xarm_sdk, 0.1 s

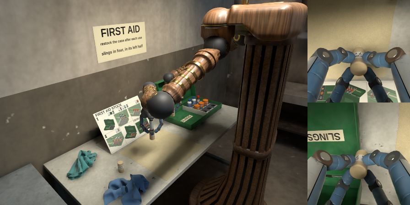R 515 -37 952, 1 -18 -98, 83 56 -10, 28, tips 0 -22 178, 23 0 178, 0 25 178, -24 0 178. L 423 365 989, 0 0 -100, -61 79 0, 28, tips 0 23 178, 23 0 178, 0 -24 178, -24 0 178. Base. Camera -291 1266 1678, 56 -73 -40, -81 -59 -5
right.set_servo_cartesian([514.8, -37.5, 952.2, -174.4, 8.9, 124.8])
right.set_gripper_position(120)
right.move_thumb(0.0, -22.5, 178.0)
right.move_index(23.2, 0.3, 178.4)
right.move_middle(0.1, 24.6, 177.7)
right.move_ring(-23.6, -0.3, 178.1)
left.set_servo_cartesian([423.1, 364.6, 989.4, -179.8, -0.1, -142.2])
left.set_gripper_position(120)
left.move_thumb(0.0, 23.0, 178.1)
left.move_index(23.3, -0.3, 177.8)
left.move_middle(-0.2, -24.2, 177.7)
left.move_ring(-24.4, 0.2, 177.7)
base.move(0.0, 0.0, 0.0)

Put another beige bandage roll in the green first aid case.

right.set_servo_cartesian([492.6, -74.4, 956.8, -173.7, 8.8, 124.8])
right.set_gripper_position(55)
right.move_thumb(0.0, -10.7, 171.7)
right.move_index(3.3, 0.3, 167.4)
right.move_middle(0.1, 5.6, 167.7)
right.move_ring(-4.7, 1.1, 168.1)
left.set_servo_cartesian([423.0, 364.8, 989.3, -179.8, -0.1, -142.2])
left.set_gripper_position(55)
left.move_thumb(0.0, 14.8, 174.1)
left.move_index(10.6, -1.2, 171.1)
left.move_middle(-1.2, -9.4, 169.9)
left.move_ring(-12.0, -0.8, 171.6)
